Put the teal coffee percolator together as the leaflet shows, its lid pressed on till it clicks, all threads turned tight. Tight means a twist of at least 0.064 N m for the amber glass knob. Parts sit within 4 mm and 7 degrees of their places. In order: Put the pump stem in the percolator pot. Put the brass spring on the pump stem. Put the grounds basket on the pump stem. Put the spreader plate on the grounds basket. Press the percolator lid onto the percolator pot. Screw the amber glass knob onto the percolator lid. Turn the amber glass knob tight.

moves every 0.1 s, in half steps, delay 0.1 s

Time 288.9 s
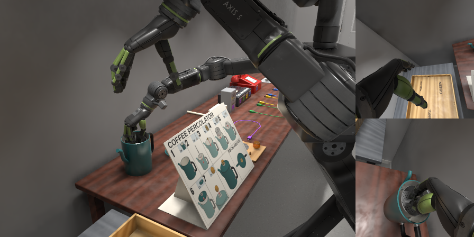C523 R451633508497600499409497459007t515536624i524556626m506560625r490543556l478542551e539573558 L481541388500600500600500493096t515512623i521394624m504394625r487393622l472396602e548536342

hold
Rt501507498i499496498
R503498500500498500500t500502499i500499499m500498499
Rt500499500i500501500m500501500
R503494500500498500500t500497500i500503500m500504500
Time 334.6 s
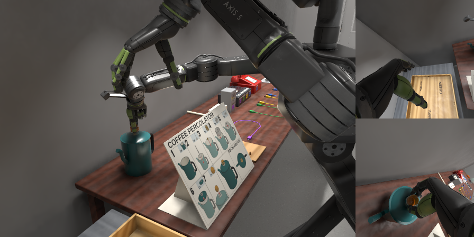C523 R451618509500600500488500599028t515523625i524566626m506566625r489543556l478542551e523563518 L481541388500600500600500493096t515512623i521394624m504394625r487393622l472396602e548536342

Rt500499500i500501500m500501500
R504498501499502501500t500497500i500503500m500503500
R504498501499494501500t500494500i500509500m500507500r500499501l500500501
R503498503500470500500i499508499m500507499r500500503l501498504
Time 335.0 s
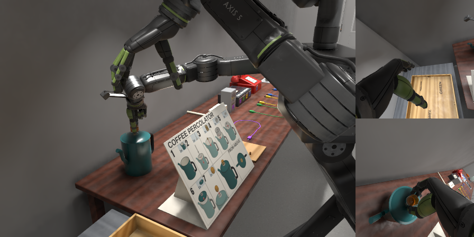C523 R451618508499600500487500599035t515520625i524570626m506570626r490543556l478542551e523563519 L480541388500600500600500493096t515512623i521394624m504394625r487393622l472396602e548536342

R501498501500442500500t500499500r500499504l500499503e510490573
R500498503500414500500i500501500m500501500r501497505l501498505
R503496503500396500500i500499500r500498506l500500503
R503496503500388500500r500499505l500500503e539492607
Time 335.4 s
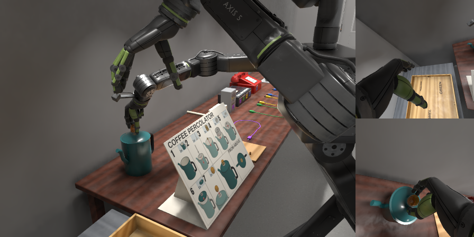C523 R450618508500600500433500575041t515519625i524575625m506574625r490540562l478540556e527561539 L481541388500600500600500493096t515512623i521394624m504394625r487393622l472396602e548536342

R501496501500386500500t500501500l500500502 Le501494499
R503496500500392500500r500500502
R501496499500402500500l501500501
R500500500500414500500l501500501e523506534
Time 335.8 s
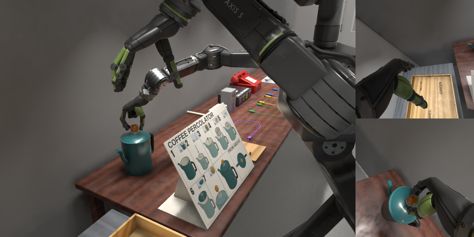C523 R451618508501600501400501503039t515519625i524574625m506574625r490540566l478540558e535560555 L481541388500600500600500493096t515512623i521394624m504394625r487393622l472396602e549535341

R499496501499424501500
R500496503499428501500
R503500503499428501500l500499501
R501498501499428501500
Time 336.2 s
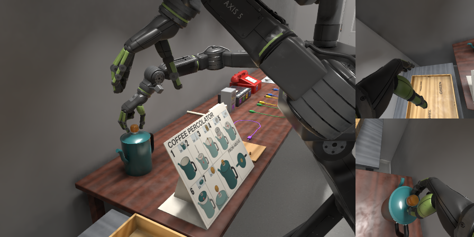C523 R450618508500600500414500449039t515520625i524574625m506574625r490540566l479539559e537563558 L480541388500600500600500493096t515512623i521394624m504394625r487393622l472396602e549535341

R503500500501428501500
R504500499501428501500
R504498499501430499500
R506498500501440499500
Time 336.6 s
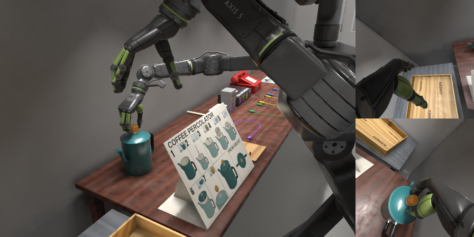C523 R450618508500600500452500412039t515520625i524574625m506574625r490540566l478539560e532567548 L480541388500600500600500493096t515512623i521394624m504394625r487393622l472396602e549535341

R506498500501464501500
R504498501
hold
hold
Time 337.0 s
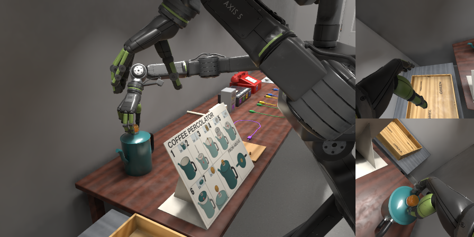C523 R451618508500600500466500406039t515520625i524574625m506574625r490540566l478539560e530567543 L481541388500600500600500493096t515512623i521394624m504394625r487393622l472396602e549535341

hold
Rt500502500i500499500m500499500
Rt500506500i500495500m500495500
R503498500500502500500m500495500
R503496500499504501500t500506500i500496500m500495500
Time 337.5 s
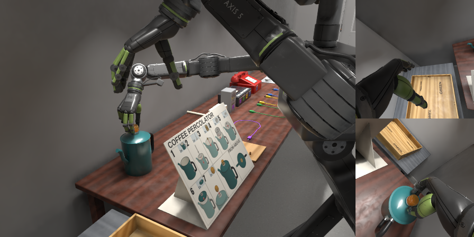C523 R451618508500600500466500406034t515522625i524571625m506571625r490540566l478539560e530567543 L480541388500600500600500493096t515512623i521394624m504394625r487393622l472396602e549535341

Rt500500499i500496500m500495500
R503498500500502500500i500496500m500495500
R503498500500508500500i500496500m500499499
R501498501500530500500t500501500i500495500
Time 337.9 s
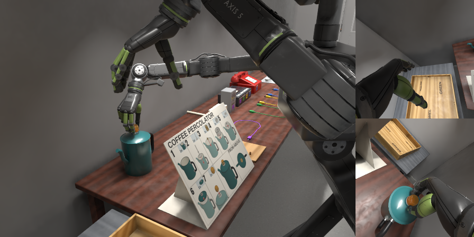C523 R450618508500600500463500407030t515521624i524566625m506566626r490540566l478539560e530567544 L481541388500600500600500493096t515512623i521394624m504394625r487393622l472396602e549535341

R503498503500550500500i499500500m500499500e525494552
R503496503499564501500t501508499i499498499m500496499r500500499l501500499
R503498503499570501500t501512498i499496499m500494499r500500497l501500497
R501498501497572500500t501510498
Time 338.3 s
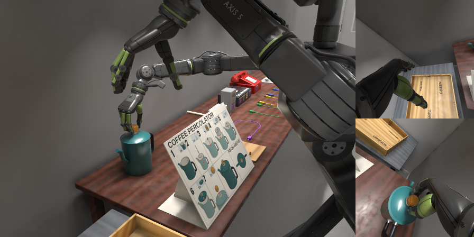C523 R450618508500600500430500428029t515522624i523566625m507566625r490540566l479539559e536564556 L481541388500600500600500493096t515512623i521394624m504394625r487393622l472396602e549535341

R501498501497570500500t501510498i499494499m499494498r500500497l501500497
R503498500497570500500t501512497i499494498m499493497r500500497l501501497e500490503
R503498500499572499500t501513497i499493498e493502490
R503498500499580499500t502514497r500500497l500500498
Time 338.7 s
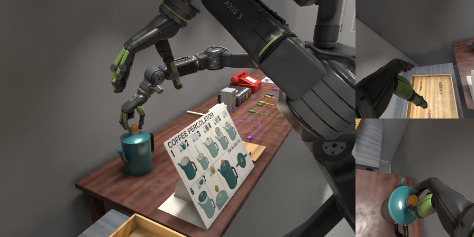C523 R450618508500600500404500473027t514523624i523566625m506565625r490540562l479539555e537562557 L480541388500600500600500493096t515512623i521394624m504394625r487393622l472396602e549535341

R503498500500590500500m500493498r500501497l500500498
R503498500500596500500l500500498
R503498500500606500500r500501498l500501498
R503498500499612499500e454506400
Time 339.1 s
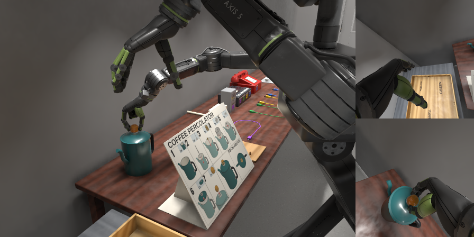C523 R450618509500600500408500540027t514523624i524565625m506565625r490540558l479540553e531562547 L481540388500600500600500493096t515512623i521394624m504394625r487393622l472396602e548536342

R503498500499616499500r500501498l500501499
R503500500500610500500
R506500500500590500500
R507498501500566497500r499501499l500501499
